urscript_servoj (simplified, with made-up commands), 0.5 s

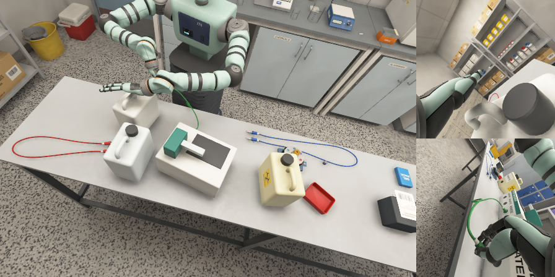R joints 79 42 -64 112 85 -72 27, 462 20 68, 22 -6 -97, 24 97 0, 9, tips 13 27 104, 20 49 106, 5 49 105. L joints 86 43 -60 71 113 -40 -9, 662 8 181, 26 -39 -88, -49 74 -47, 25, tips 47 -87 62, 23 -121 81, 4 -129 86. Torso joints 237. Base. Camera 1040 527 853, -50 -18 -85, -48 87 11
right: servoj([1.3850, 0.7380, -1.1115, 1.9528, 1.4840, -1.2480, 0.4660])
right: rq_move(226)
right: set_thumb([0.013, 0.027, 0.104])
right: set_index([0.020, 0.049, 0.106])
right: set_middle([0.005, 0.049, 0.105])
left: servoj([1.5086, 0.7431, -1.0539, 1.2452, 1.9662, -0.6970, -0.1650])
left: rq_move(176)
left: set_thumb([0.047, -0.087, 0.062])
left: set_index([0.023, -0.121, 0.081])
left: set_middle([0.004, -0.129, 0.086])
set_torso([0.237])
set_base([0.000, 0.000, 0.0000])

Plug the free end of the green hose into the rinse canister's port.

right: servoj([1.3509, 0.7210, -1.0763, 1.8291, 1.7053, -1.1792, 0.0046])
right: rq_move(255)
right: set_thumb([0.015, 0.040, 0.100])
right: set_index([0.018, 0.040, 0.104])
right: set_middle([0.005, 0.043, 0.103])
left: set_middle([0.003, -0.129, 0.085])
